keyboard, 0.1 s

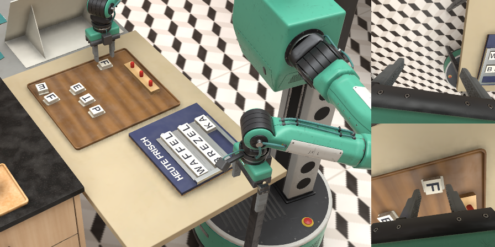R -236 1370 1755, 1 100 -1, 86 0 51, 49. L 200 1169 984, 1 100 0, -40 0 92, 110. Base. Camera 1421, 3 69 72, 100 -4 0

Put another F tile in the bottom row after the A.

-
